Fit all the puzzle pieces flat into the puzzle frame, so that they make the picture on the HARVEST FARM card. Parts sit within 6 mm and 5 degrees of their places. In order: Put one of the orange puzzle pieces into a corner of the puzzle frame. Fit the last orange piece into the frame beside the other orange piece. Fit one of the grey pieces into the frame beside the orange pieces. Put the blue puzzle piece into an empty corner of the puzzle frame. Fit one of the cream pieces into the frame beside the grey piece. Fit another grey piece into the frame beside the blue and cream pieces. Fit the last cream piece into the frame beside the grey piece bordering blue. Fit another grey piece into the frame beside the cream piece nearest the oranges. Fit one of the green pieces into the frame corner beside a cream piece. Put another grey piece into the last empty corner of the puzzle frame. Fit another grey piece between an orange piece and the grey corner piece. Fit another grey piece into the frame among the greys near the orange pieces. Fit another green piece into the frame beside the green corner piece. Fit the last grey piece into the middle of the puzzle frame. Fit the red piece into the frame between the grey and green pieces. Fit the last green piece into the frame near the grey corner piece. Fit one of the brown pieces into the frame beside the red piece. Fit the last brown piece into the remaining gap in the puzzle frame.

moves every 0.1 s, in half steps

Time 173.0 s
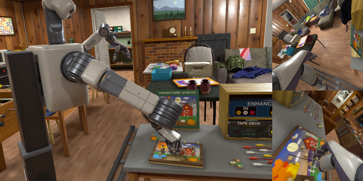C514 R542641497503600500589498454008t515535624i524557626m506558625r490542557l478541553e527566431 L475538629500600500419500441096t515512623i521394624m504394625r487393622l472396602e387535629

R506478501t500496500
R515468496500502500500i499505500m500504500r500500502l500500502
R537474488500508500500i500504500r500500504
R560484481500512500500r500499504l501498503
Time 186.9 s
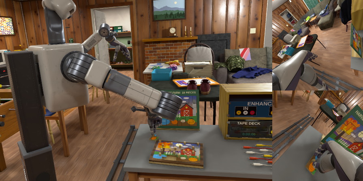C514 R519639553499600500520500598018t515531624i523564626m506563626r490540566l479539559e530566451 L475538629500600500419500441096t515512623i521394624m504394625r487393622l472396602e387535629

R503512500
R500518500
R500520500t500505500i500493500m500494500
R500518500
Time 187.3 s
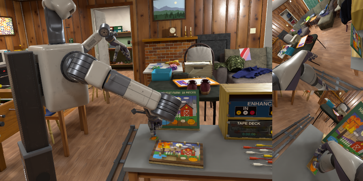C514 R519643553499600500520500598013t515533625i524561626m506561626r490540566l479539559e529567452 L475538629500600500419500441096t515512623i521394624m504394625r487393622l472396602e387535629

R500510500t500505500i500492499m500494500
R500506500t500505500i500492499m500494500
Rt500505500m500494500
Rt500502499i500499499m500498499
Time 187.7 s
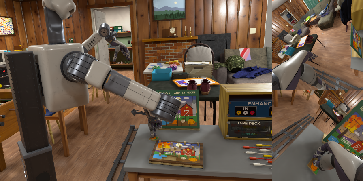C514 R519644553499600500519500598004t515535625i524554626m507555627r490540566l479539559e529568452 L475538629500600500419500441096t515512623i521394624m504394625r487393622l472396602e387535629

Rt501507497i499499499m499498498r500500498l500500499
R502500499t501508496m499498497r500500497l500500497
R502494499t501509497i499496499m500496498
R502484499t501507498m500495498r500500497
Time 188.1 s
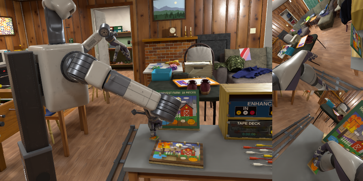C514 R519643553499600500520500598003t515537624i524555626m506556625r491540563l479539557e529568452 L475538629500600500419500441096t515512623i521394624m504394625r487393622l472396602e387535629

R500466500r500500497l501501498e512478498
R500452497500496500500l501501498
R503452487500486500500t500507498r500500497l500501498
R505464475500476500500
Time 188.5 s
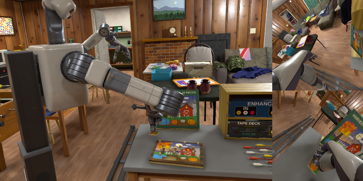C514 R520634551500600500513500599003t515537624i524554625m506555625r491540560l479540554e532562450 L475538629500600500419500441096t515512623i521394624m504394625r487393622l472396602e387535629

R510480463500468500500r499501498l500500498
R511492454498464501500
R513498450498462501500
R513500450500460500500r500501499l500501499
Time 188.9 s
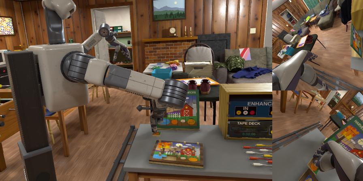C514 R522633541500600500487500599003t515537624i524554625m506555625r490541559l479540553e535553444 L475538629500600500419500441096t515512623i521394624m504394625r487393622l472396602e387535629

R513502450500460500500
R513500450498462501500
R512500449500460503500
R512498449501460502500
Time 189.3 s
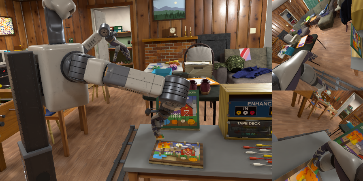C514 R525633531499600499460500592003t515537624i524554625m506555625r490541558l478541552e535548438 L475538629500600500419500441096t515512623i521394624m504394625r487393622l472396602e387535629

R510500450501460502500
R511500451498460501500
R513500450498460501500
R513500450500460500500
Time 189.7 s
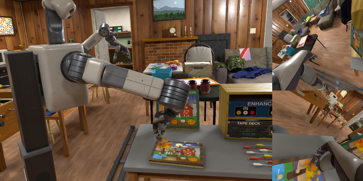C514 R527633520499600499436500577003t515537624i524554625m506555625r490541558l478541552e534550432 L475538629500600500419500441096t515512623i521394624m504394625r487393622l472396602e387535629

R513502450500460500500
R511500451501462502500e501494494
R512502449498462501500
R515500449498462501500
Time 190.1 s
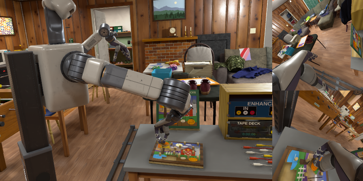C514 R529633509498600499417499556003t515537624i524554625m506555625r490541558l478541552e533549430 L475538629500600500419500441096t515512623i521394624m504394625r487393622l472396602e387535629

R513500450500460500500
R513500450500460500500
R511500451498462501500
R511500451498462501500
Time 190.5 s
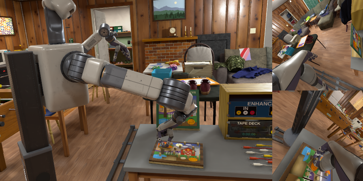C514 R532633499498600499405498530003t515537624i524554625m506555625r490541558l478541552e533549428 L475538629500600500419500441096t515512623i521394624m504394625r487393622l472396602e387535629

R513500450501462502500
R513500450501462502500
R511502457498464501500
R509502464498468501500e504492505
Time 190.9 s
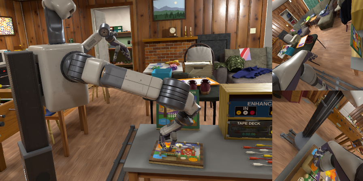C514 R534633489497600499400497504003t515537624i524554625m506555625r490541558l478541552e533548427 L475538629500600500419500441096t515512623i521394624m504394625r487393622l472396602e387535629

R505506478500478500500
R502512490500488500500
R500520497
R500524500
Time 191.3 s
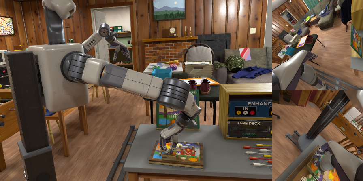C514 R535635487497600499400497496003t515537624i524554625m506555625r490541558l478541552e533548429 L475538629500600500419500441096t515512623i521394624m504394625r487393622l472396602e387535629

R500520500
R500510500
R500504500
hold
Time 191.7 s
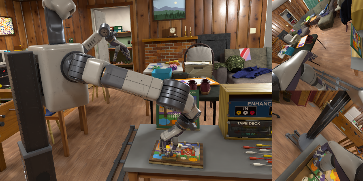C514 R535638487497600499400497496003t515537624i524554625m506555625r490541558l478541552e533550430 L475538629500600500419500441096t515512623i521394624m504394625r487393622l472396602e387535629

R500500500
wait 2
R500500500498498501500
R500502500497496503500t499507498i499496498r500501499
R501506502
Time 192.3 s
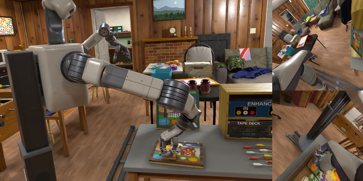C514 R535638487496600497400496494003t515537624i524553625m506555625r490542557l478541552e533550430 L475538629500600500419500441096t515512623i521394624m504394625r487393622l472396602e387535629

R501508502
R500510500
R499510498
R499508498
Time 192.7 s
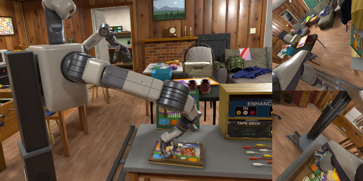C514 R535640487496600497400496494003t514536624i524553625m506555625r490542557l478541552e533551431 L475538629500600500419500441096t515512623i521394624m504394625r487393622l472396602e387535629

R499506498
R500504500
R500504500
hold
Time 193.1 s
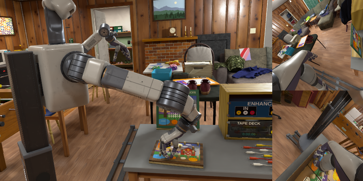C514 R535641487496600497400496494003t514537624i524553625m506555625r490542557l478541552e533552432 L475538629500600500419500441096t515512623i521394624m504394625r487393622l472396602e387535629

R500502500
hold
hold
hold
R500500500498504501500
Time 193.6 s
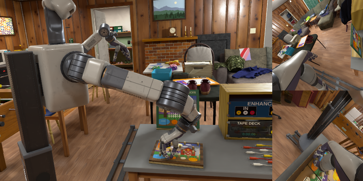C514 R535641487496600497400496494003t514537624i524553625m506555625r490542557l478541552e533552432 L475538629500600500419500441096t515512623i521394624m504394625r487393622l472396602e387535629

R500500500498506501500t500505499i499498500m500497499
R500502500t500502500i500499500m500499500
Rt500499500i500501500m500501500
Rt500496500i500503500m500503500
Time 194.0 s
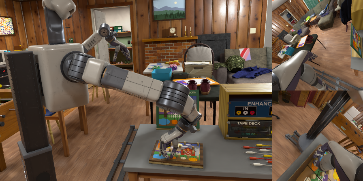C514 R535641487496600497400496497004t514536624i524554625m506556626r490542557l478541552e533552431 L475538629500600500419500441096t515512623i521394624m504394625r487393622l472396602e387535629

Rt500495500i500504500m500504500
R500500500t500496500m500503500
R500494500
R502480496t500497500
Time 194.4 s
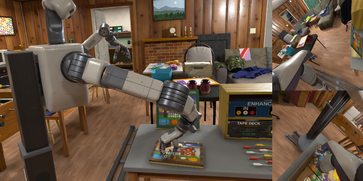C514 R535641487496600497400496497012t514532624i524558625m506560626r490542557l478541552e533552431 L475538629500600500419500441096t515512623i521394624m504394625r487393622l472396602e387535629

R505464491t500495500i500507500m500506500r500500502l500499502
R509450477502500499500t501484500i500515500m500517499l500499504
R515440462502498499500i500516500m500517499r500498506e496460454
R522434445503498497500i500514500m500512500r500500504l500500503e492454447
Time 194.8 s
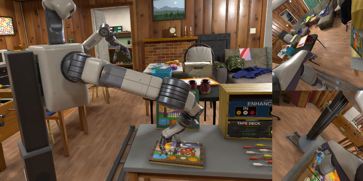C514 R537631482497600498400497496037t515520624i524570625m506573625r490542560l478540555e532546425 L475538629500600500419500441096t515512623i521394624m504394625r487393622l472396602e387535629

R529432432r500500504
R531432425500500497500r500500502l500500502
R529436426500500497500r500500502
R527442436502498496500
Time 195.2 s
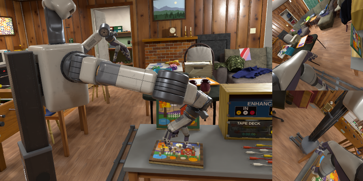C514 R543617467499600499400499496047t515516624i524578625m506578626r490541564l478540558e528538411 L475538629500600500419500441096t515512623i521394624m504394625r487393622l472396602e387535629

R523450447r500500502
R516464466r500499501l501499501
R509480482500500500500
R505492493r500499501
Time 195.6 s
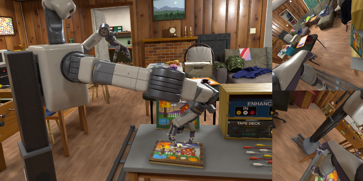C514 R546609459500600500400500495047t515516624i524578625m506578626r490541565l479540559e525534405 L475538629500600500419500441096t515512623i521394624m504394625r487393622l472396602e387535629

hold
hold
hold
hold
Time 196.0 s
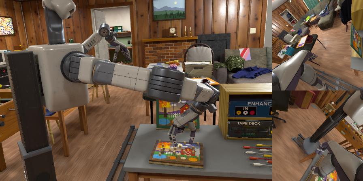C514 R546609459500600500400500495047t515516624i524578625m506578626r490540566l479539559e524534405 L475538629500600500419500441096t515512623i521394624m504394625r487393622l472396602e387535629

hold
hold
hold
hold
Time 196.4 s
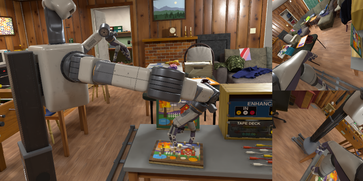C514 R546609459500600500400500495047t515516624i524578625m506578626r490540566l479539559e525534405 L475538629500600500419500441096t515512623i521394624m504394625r487393622l472396602e387535629

done
